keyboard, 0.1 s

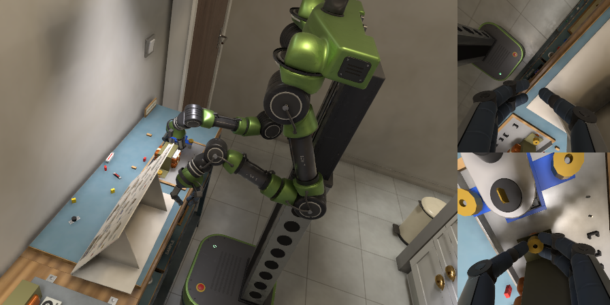R -49 971 1158, 0 100 0, 88 1 -48, 11, tips 0 -15 142, 12 14 145, -12 13 145. L 34 881 787, 0 100 1, -93 0 -36, 14, tips 0 16 145, 12 -15 146, -12 -15 147. Base. Camera 1021, 13 62 77, 98 -21 0

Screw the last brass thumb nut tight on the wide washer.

R> x11 thumb 0 -17 7 index 0 15 6 middle 0 14 6
